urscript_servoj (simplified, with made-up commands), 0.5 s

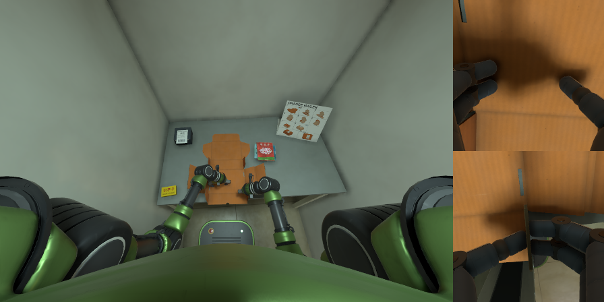R joints -6 -22 106 40 -77 85, 333 -127 840, 13 0 -99, 2 -100 1, 0, tips 0 -7 128, 12 7 129, -12 7 130. L joints -19 -6 85 40 -68 97, 397 46 796, 3 1 -100, 1 -100 -1, 66, tips 0 42 141, 12 -41 142, -12 -41 142. Torso joints 755. Base. Head 0 60. Camera 95 0 1744, 50 0 -87, 0 -100 0
right: servoj([-0.1062, -0.3899, 1.8535, 0.7013, -1.3368, 1.4885])
right: rq_move(255)
right: set_thumb([0.000, -0.007, 0.128])
right: set_index([0.012, 0.007, 0.129])
right: set_middle([-0.012, 0.007, 0.130])
left: servoj([-0.3278, -0.1036, 1.4852, 0.6960, -1.1881, 1.6890])
left: rq_move(122)
left: set_thumb([0.000, 0.042, 0.141])
left: set_index([0.012, -0.041, 0.142])
left: set_middle([-0.012, -0.041, 0.142])
set_torso([0.755])
set_base([0.000, 0.000, 0.0000])
set_head([-0.0014, 1.0469])

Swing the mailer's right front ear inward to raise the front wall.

right: servoj([-0.1173, -0.0996, 1.5969, 0.6723, -1.6384, 1.7444])
right: rq_move(254)
right: set_thumb([0.000, 0.007, 0.118])
right: set_index([0.012, -0.004, 0.124])
right: set_middle([-0.012, -0.005, 0.122])
left: servoj([-0.3247, -0.1024, 1.4617, 0.7091, -1.1722, 1.6659])
left: rq_move(119)
left: set_thumb([0.000, 0.043, 0.142])
left: set_index([0.012, -0.041, 0.143])
left: set_middle([-0.012, -0.040, 0.144])
set_base([0.000, 0.000, 0.0003])
